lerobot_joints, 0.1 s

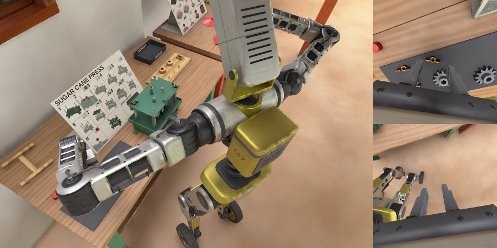R joints 132 77 -112 123 -73 100 20, 331 -320 308, 1 0 -100, 43 -90 0, 30. L joints 64 95 -93 102 -94 62 5, 299 506 63, 0 0 -100, -4 -100 0, 50. Torso joints 451. Base. Camera -267 455 975, 49 -38 -79, -56 -83 5
{"right_j1.pos": 131.7, "right_j2.pos": 76.9, "right_j3.pos": -112.4, "right_j4.pos": 122.7, "right_j5.pos": -72.7, "right_j6.pos": 100.4, "right_j7.pos": 19.8, "right_grip.pos": 27, "left_j1.pos": 64.3, "left_j2.pos": 94.9, "left_j3.pos": -92.6, "left_j4.pos": 101.6, "left_j5.pos": -93.7, "left_j6.pos": 61.8, "left_j7.pos": 5.1, "left_grip.pos": 46, "t1.pos": 450.5, "forward.pos": 0.0, "left.pos": 0.0, "turn_left.pos": 0.0}

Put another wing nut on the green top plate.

{"right_j1.pos": 131.7, "right_j2.pos": 76.9, "right_j3.pos": -112.4, "right_j4.pos": 122.7, "right_j5.pos": -72.7, "right_j6.pos": 100.5, "right_j7.pos": 19.8, "right_grip.pos": 27, "left_j1.pos": 63.3, "left_j2.pos": 94.1, "left_j3.pos": -93.4, "left_j4.pos": 100.1, "left_j5.pos": -93.6, "left_j6.pos": 59.8, "left_j7.pos": 5.7, "left_grip.pos": 46, "t1.pos": 450.5, "forward.pos": 0.1, "left.pos": 0.0, "turn_left.pos": 0.0}
